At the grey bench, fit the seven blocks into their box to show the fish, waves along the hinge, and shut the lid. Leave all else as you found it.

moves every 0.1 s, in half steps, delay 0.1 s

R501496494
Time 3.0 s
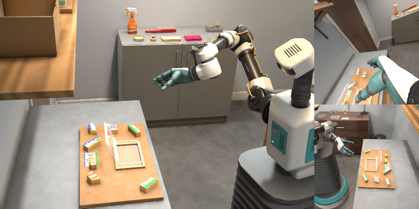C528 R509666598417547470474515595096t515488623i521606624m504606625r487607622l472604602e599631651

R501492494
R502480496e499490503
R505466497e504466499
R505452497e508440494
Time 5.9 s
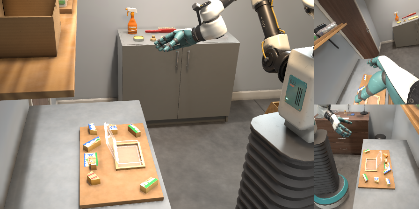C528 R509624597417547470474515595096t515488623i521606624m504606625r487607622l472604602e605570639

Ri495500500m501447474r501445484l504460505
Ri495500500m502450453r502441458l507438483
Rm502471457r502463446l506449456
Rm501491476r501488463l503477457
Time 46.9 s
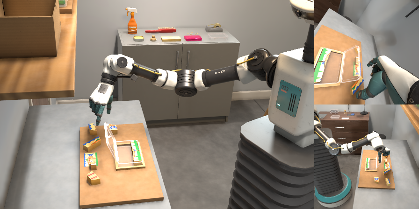C528 R450696579492600502464499407060t515496624i515597625m506544574r490540566l479539559e538667605

R453550506499538496500
R466560507499540496500
R475562505499540498500
R485564506499540498500
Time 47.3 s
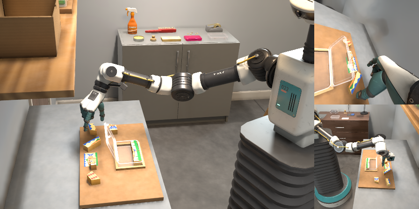C528 R441706580497600502441500419060t515496624i515597625m506544574r490540566l479539559e534666595

R491562504498538497500
R495554503498534497500
R498540501497530499500
R503520501498518501500
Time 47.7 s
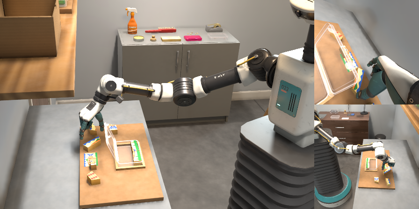C528 R439718580500600500423500436060t515496624i515597625m506544574r490540566l479539559e535671592

hold
hold
R504496499
hold
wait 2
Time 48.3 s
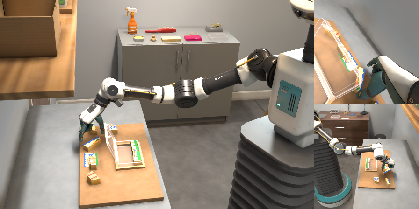C528 R439720580500600500420500440060t515496624i515597625m506544574r490540566l479539559e537673592

hold
R506508498
R506520498
R506530498
R504526499
R503520498
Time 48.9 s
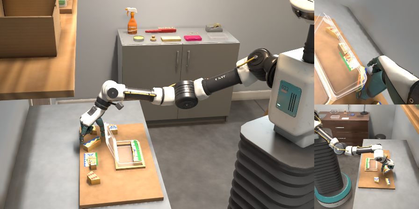C528 R439724580500600500420500440060t515496624i515597625m506544574r490540566l479539559e537674592

R503512498
R504504499
hold
hold
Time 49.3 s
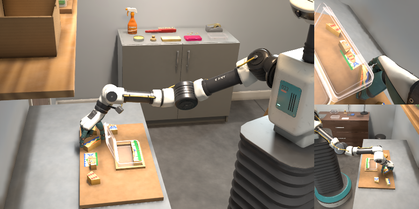C528 R439728580500600500420500440060t515496624i515597625m506544574r490540566l479539559e537674590

Rt500506500i500494500
hold
Rt500506500i500494500
Rt500502500
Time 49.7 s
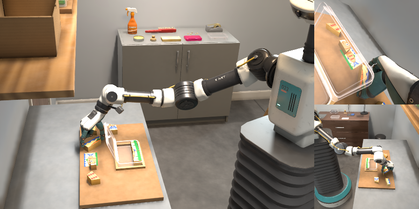C528 R439728580500600500420500440053t515500624i515593625m506544574r490540566l479539559e537674590

Rt500507501i500493501m500500498r500501498l500500499
Rm500500497r500500497l500500497
R503492498t500509501i500492501m500500497r500500497
R503480493m500500497r500500497l501500497
R502468482m500500497r500500497l501501498
